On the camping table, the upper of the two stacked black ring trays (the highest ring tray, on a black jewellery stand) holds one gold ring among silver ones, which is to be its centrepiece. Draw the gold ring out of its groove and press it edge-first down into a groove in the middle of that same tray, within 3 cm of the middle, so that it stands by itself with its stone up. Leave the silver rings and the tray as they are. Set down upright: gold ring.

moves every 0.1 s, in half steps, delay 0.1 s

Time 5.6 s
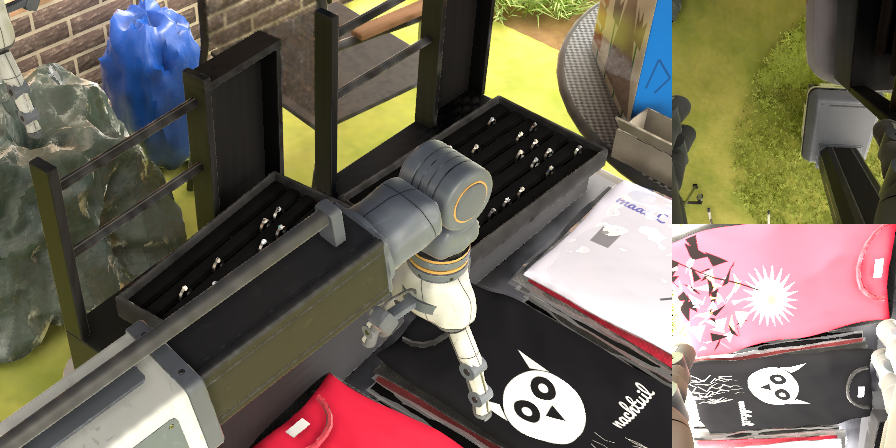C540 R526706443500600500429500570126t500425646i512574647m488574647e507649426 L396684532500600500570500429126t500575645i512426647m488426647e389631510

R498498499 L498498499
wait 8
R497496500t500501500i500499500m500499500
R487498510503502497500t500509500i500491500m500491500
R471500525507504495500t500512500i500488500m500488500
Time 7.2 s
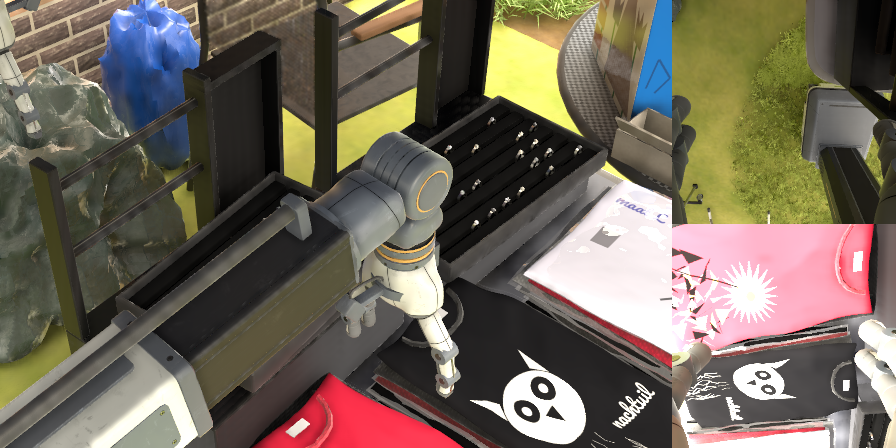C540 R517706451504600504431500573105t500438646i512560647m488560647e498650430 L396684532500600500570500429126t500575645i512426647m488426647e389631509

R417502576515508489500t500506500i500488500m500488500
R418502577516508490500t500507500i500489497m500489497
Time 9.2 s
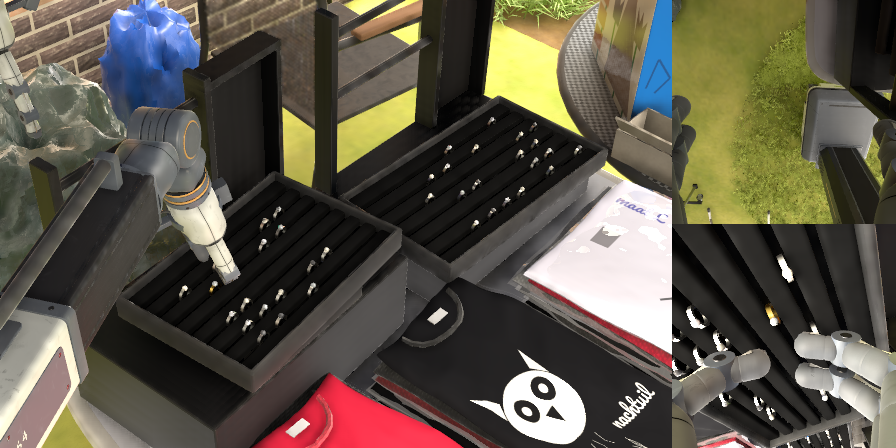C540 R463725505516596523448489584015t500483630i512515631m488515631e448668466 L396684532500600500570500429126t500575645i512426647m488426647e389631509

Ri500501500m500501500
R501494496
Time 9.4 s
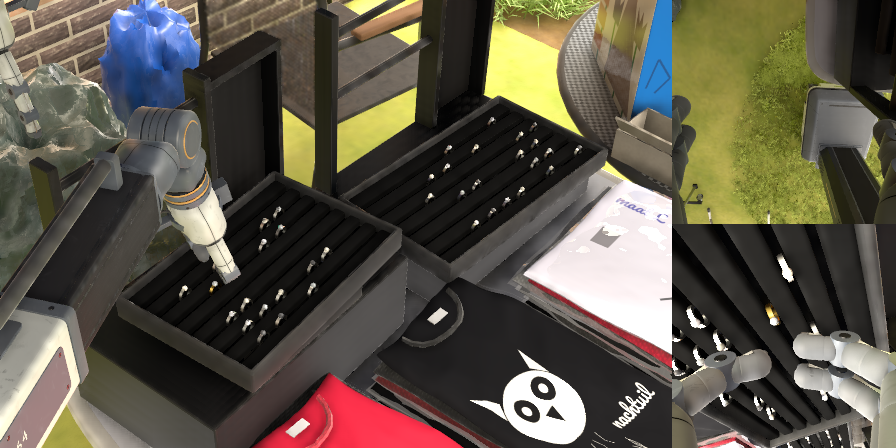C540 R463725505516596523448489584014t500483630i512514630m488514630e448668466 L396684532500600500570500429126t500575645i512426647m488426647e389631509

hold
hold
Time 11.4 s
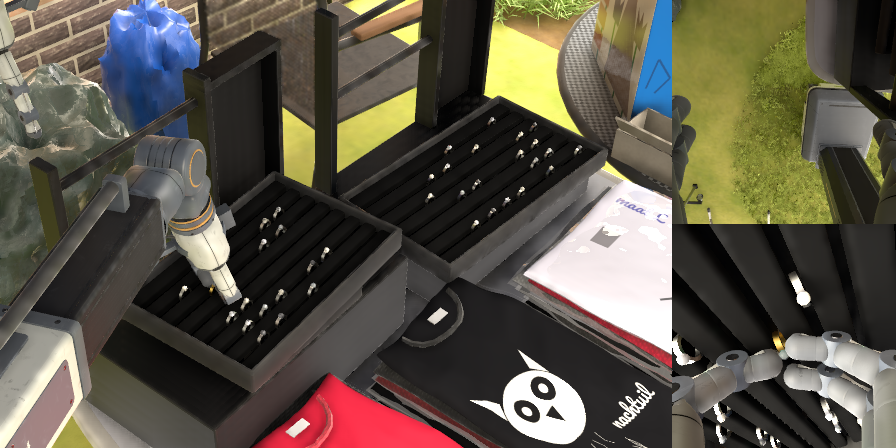C540 R464735504515596522448489584000t500490629i512509629m488506630e448675466 L396684532500600500570500429126t500575645i512426647m488426647e389631509

Rt500500499i500500501m500500499
Rt500502497i500498499m500499498
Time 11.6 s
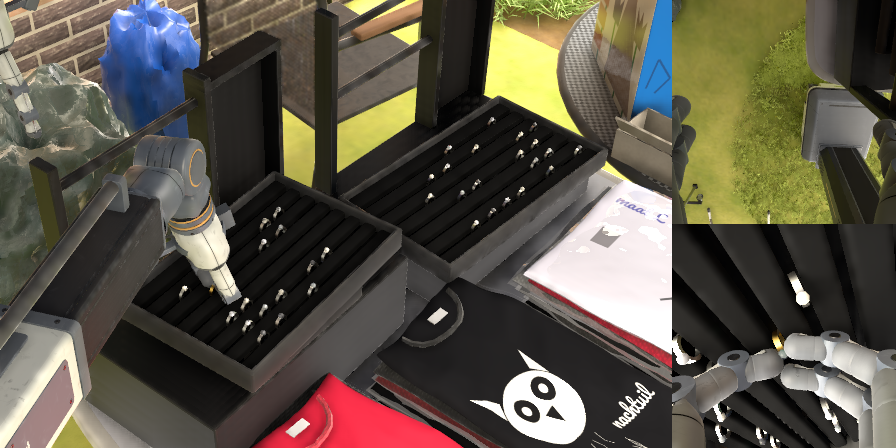C540 R464735504515596522448489584000t500491630i512508630m488505630e448675466 L396684532500600500570500429126t500575645i512426647m488426647e389631509

Rt500505496i500496498m500497498
hold
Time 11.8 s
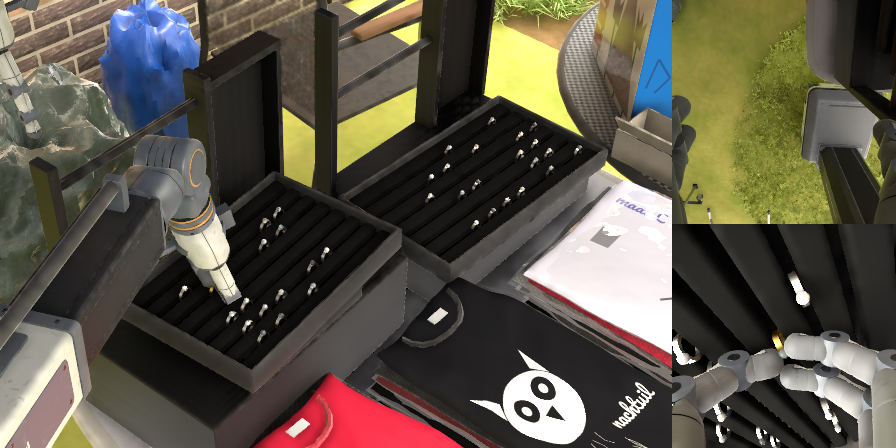C540 R464735504515596522448489584000t500491629i512509630m488505630e448675466 L396684532500600500570500429126t500575645i512426647m488426647e389631509

Rm500497499
Ri500495498
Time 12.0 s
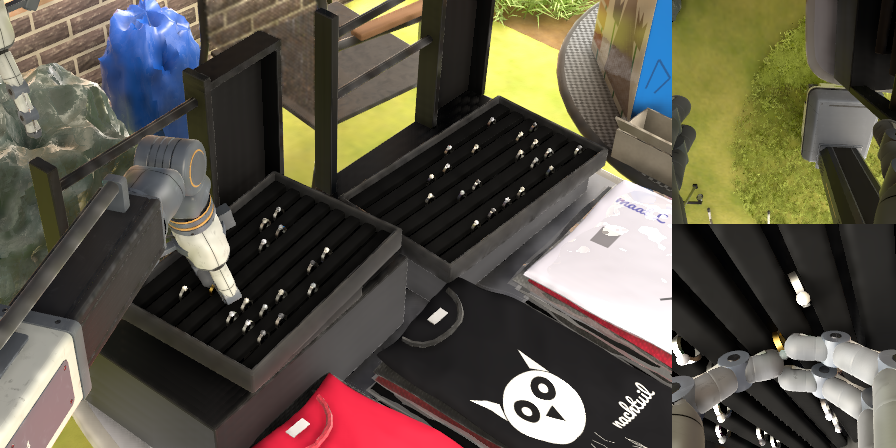C540 R464735504515596522448489584000t500491629i512509629m488503629e448675466 L396684532500600500570500429126t500575645i512426647m488426647e389631509

Rt500505497m500498499
hold
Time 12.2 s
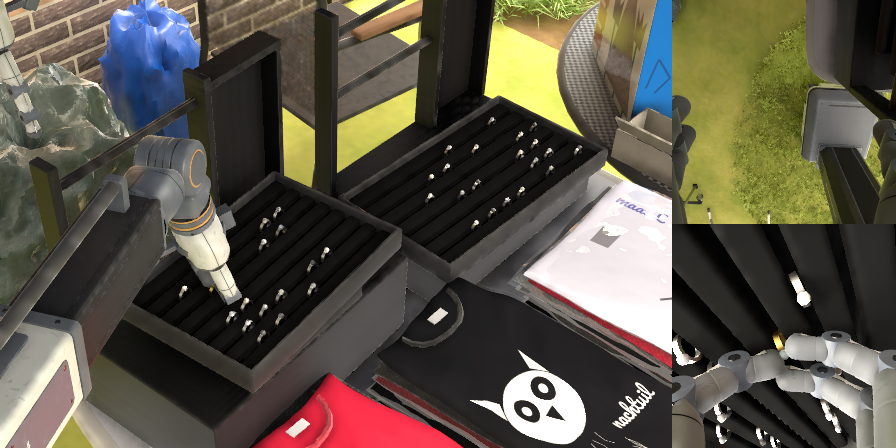C540 R464735504515596522448489584000t500491629i512509629m488502628e448675466 L396684532500600500570500429126t500575645i512426647m488426647e389631509

hold
R501498498
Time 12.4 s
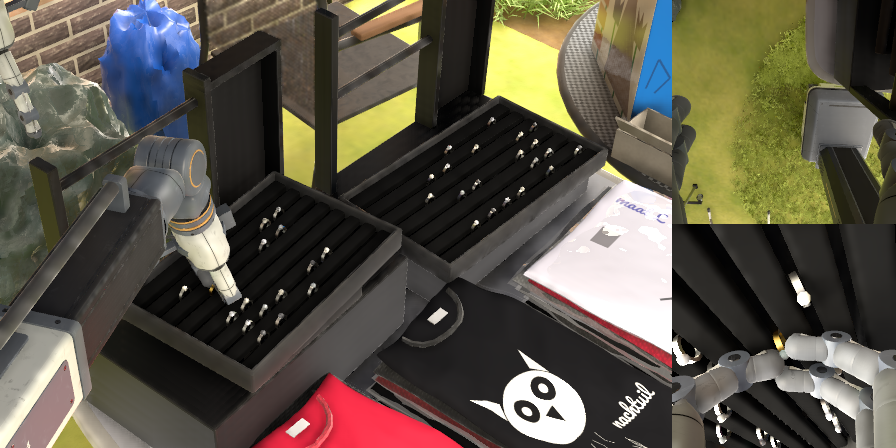C540 R464735504515596522448489584000t500491629i512509629m488502628e448675466 L396684532500600500570500429126t500575645i512426647m488426647e389631509

R501494498
R501490498
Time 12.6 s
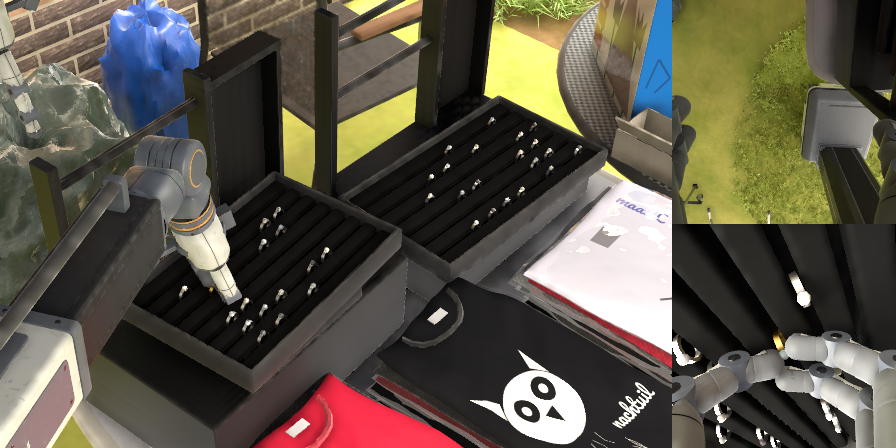C540 R464735504515596522448489584000t500491629i512509629m488501628e449675466 L396684532500600500570500429126t500575645i512426647m488426647e389631509

R500482497i500495498m500499500
R500474497t500502499i500496499m500501501
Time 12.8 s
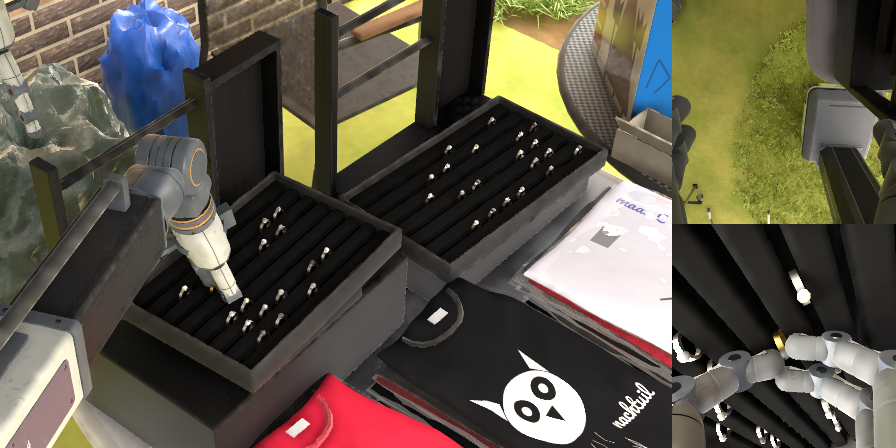C540 R464735504515596522448489584000t500492629i512509630m488501628e449675466 L396684532500600500570500429126t500575645i512426647m488426647e389631509

R503470500
R510470503500500497500
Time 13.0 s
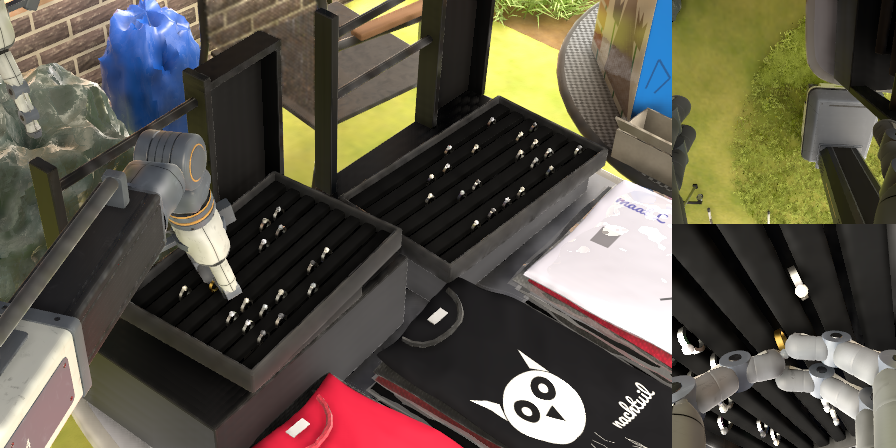C540 R464732504515596522448489584000t500492629i512509630m488502629e449673466 L396684532500600500570500429126t500575645i512426647m488426647e389631509

R524472512497500495500
R538476520493500489500
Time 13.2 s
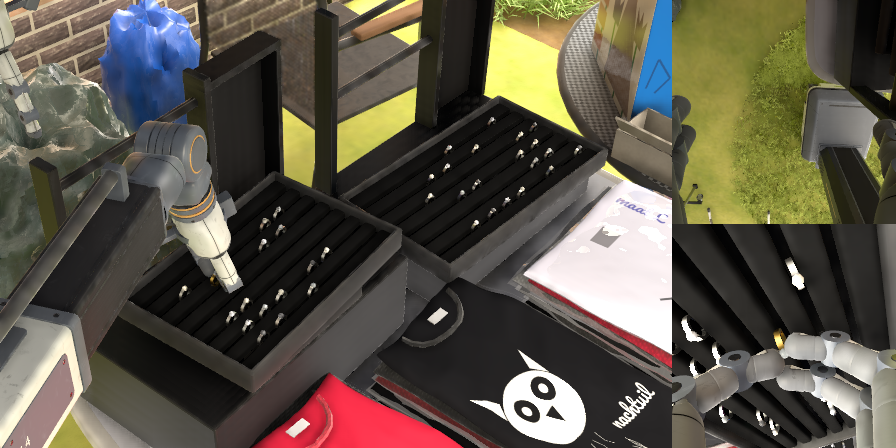C540 R465730505516596522448489584000t500491629i512509630m488502629e449671467 L396684532500600500570500429126t500575645i512426647m488426647e389631509

R550484527490500487500
R552492528489500485500
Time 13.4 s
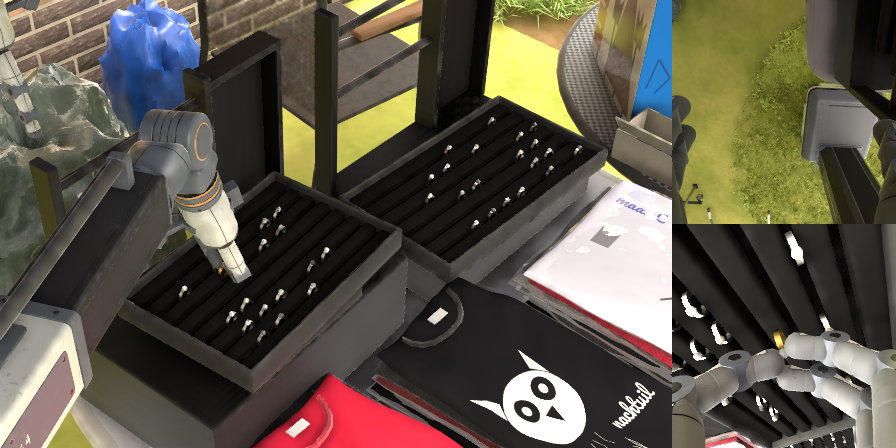C540 R468727507519596520447493585000t500491629i512509630m488502629e451669470 L396684532500600500570500429126t500575645i512426647m488426647e389631509

R546502529490500487500
R536508526493500489500
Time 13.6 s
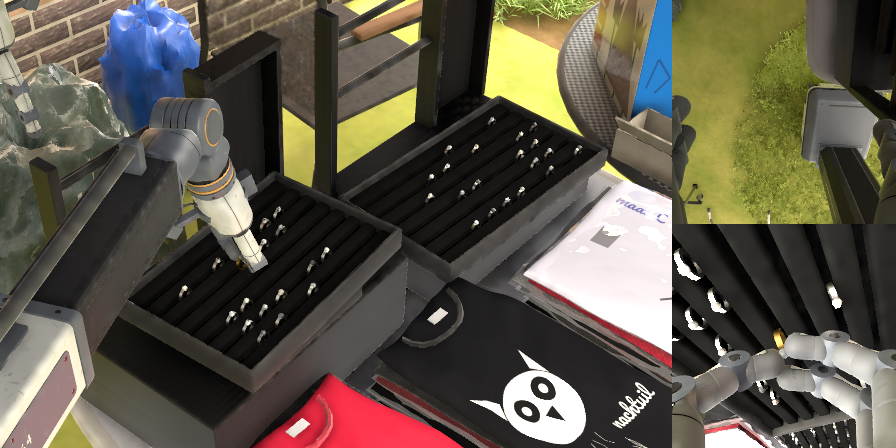C540 R474727510523596516447499585000t500491629i512509630m488502629e453669475 L396684532500600500570500429126t500575645i512426647m488426647e389631509

R523512519497500492500
R512514513
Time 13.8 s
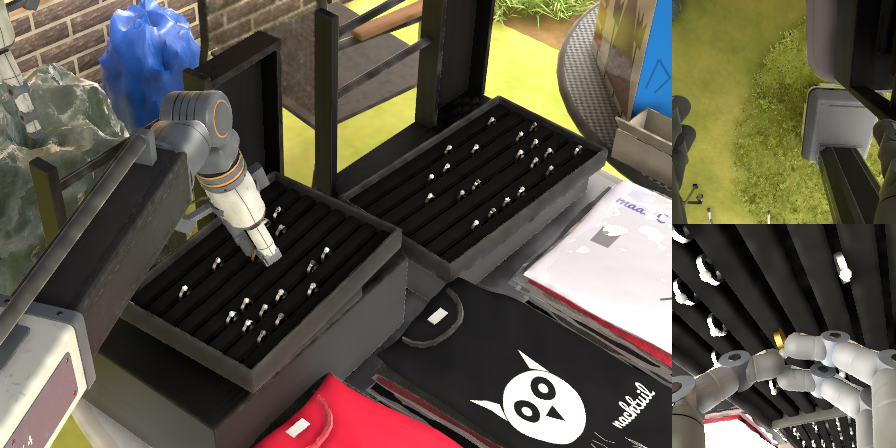C540 R478728513527595514447503585000t500491629i512509630m488502629e455670480 L396684532500600500570500429126t500575645i512426647m488426647e389631509

R505512507500500497500
hold
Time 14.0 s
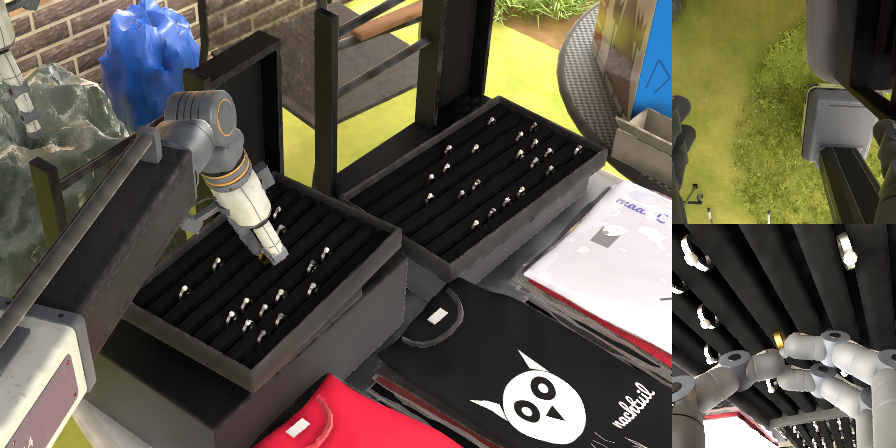C540 R479729514529595513447505585000t500491629i512509630m488502629e455671482 L396684532500600500570500429126t500575645i512426647m488426647e389631509

R498498499
hold
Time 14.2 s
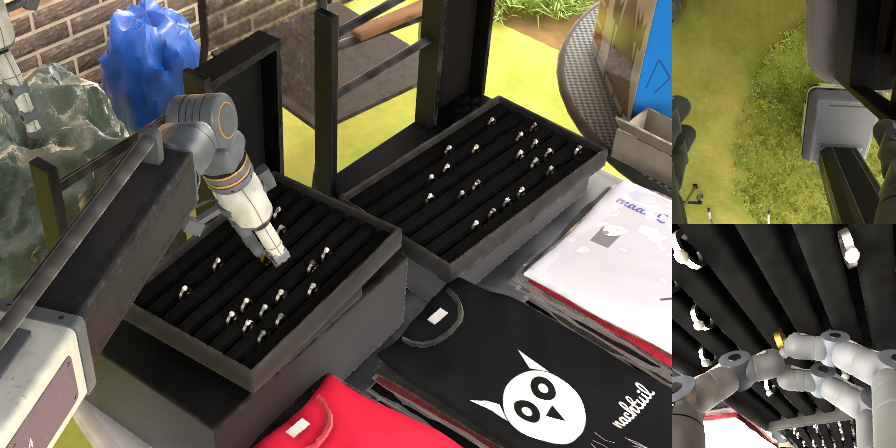C540 R480730515529595513447505585000t500491629i512509630m488502629e455672482 L396684532500600500570500429126t500575645i512426647m488426647e389631509

hold
R497498500
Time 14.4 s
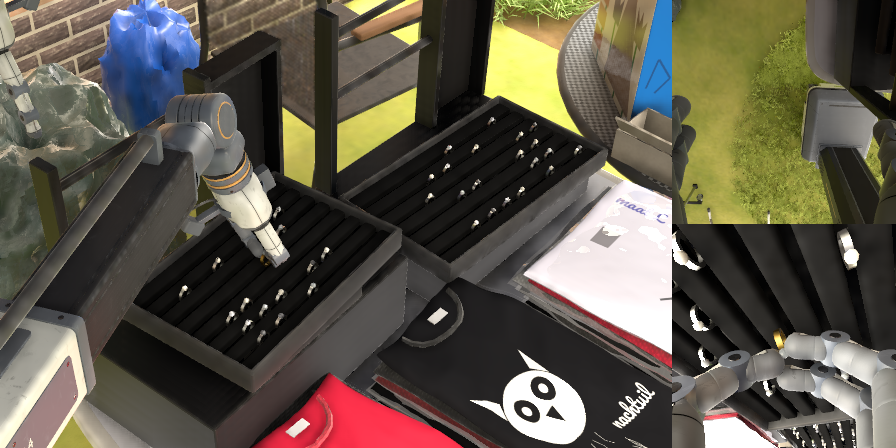C540 R480730515529595513447505585000t500491629i512509630m488502629e455672482 L396684532500600500570500429126t500575645i512426647m488426647e389631509

R494500500
R494502500
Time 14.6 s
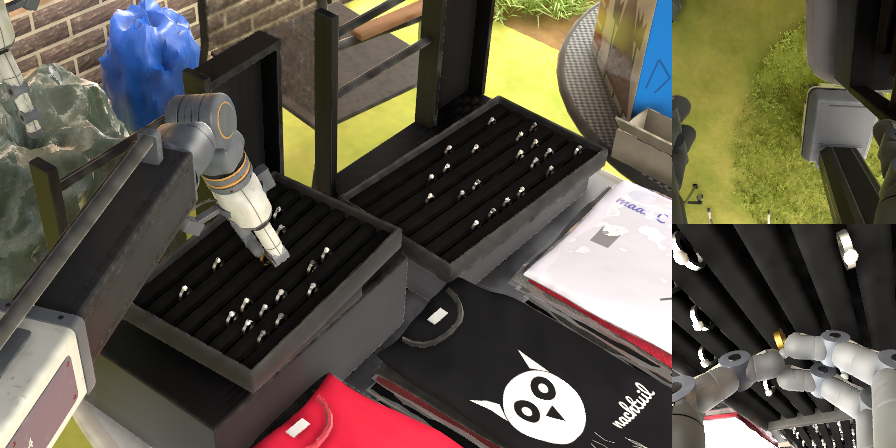C540 R480730515529595513447505585000t500491629i512509630m488502629e455672482 L396684532500600500570500429126t500575645i512426647m488426647e389631509

R498502499
R498502499
